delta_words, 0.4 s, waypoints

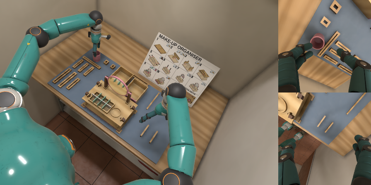R 229 775 351, 1 100 -2, 99 -1 12, 126, tips 0 -81 142, 12 80 143, -12 79 144. L -112 895 844, -1 100 -1, -1 -1 -100, 60, tips 0 39 145, 12 -38 147, -12 -37 147. Base. Camera 1020, 15 84 53, 98 -17 0

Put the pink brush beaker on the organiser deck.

R right 0 tipaway 0t500500500m500501500 L right 2 down 27 away 23 cw 3 open 1t500499500i500501500m500500500 B500500500
